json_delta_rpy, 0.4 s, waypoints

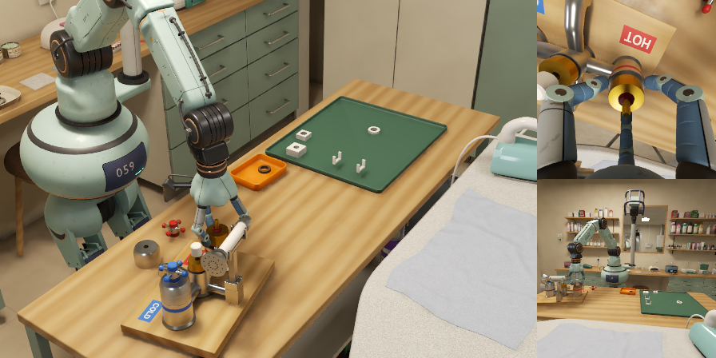R 533 -157 110, 0 0 -100, -4 100 0, 54, tips 0 -35 147, 31 17 147, -31 17 147. Base. Camera 1333 -1040 996, -51 67 -54, 81 59 -2

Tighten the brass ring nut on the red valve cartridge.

{"arm": {"position": {"x": 0.1, "y": 0.3, "z": 0.3}, "rotation": {"roll": 0.0, "pitch": 0.0, "yaw": 49.3}, "grip": 0.21, "thumb": {"thumb_x": 0.0, "thumb_y": 8.4, "thumb_z": 0.0}, "index": {"index_x": -7.9, "index_y": -4.7, "index_z": 0.0}, "middle": {"middle_x": 6.9, "middle_y": -4.1, "middle_z": 0.0}}}
